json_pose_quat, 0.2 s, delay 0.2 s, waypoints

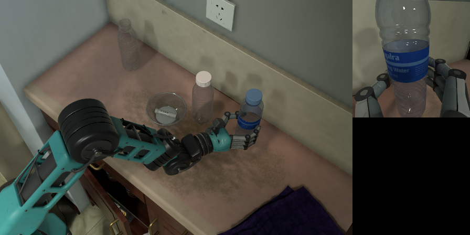R 268 -627 1098, 37 -93 -4, -93 -37 1, 50, tips 0 -36 122, 19 29 123, 0 28 123, -19 28 123. Camera -350 -408 2071, 56 -2 -83, -7 -100 -2
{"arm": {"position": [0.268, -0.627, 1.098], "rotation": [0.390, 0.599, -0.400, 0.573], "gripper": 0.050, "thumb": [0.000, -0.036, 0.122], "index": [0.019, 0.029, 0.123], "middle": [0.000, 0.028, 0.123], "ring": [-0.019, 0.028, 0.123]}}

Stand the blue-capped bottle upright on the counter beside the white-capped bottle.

{"arm": {"position": [0.268, -0.627, 1.093], "rotation": [0.388, 0.601, -0.402, 0.572], "gripper": 0.036, "thumb": [0.000, -0.031, 0.121], "index": [0.019, 0.026, 0.123], "middle": [0.000, 0.025, 0.122], "ring": [-0.019, 0.025, 0.122]}}
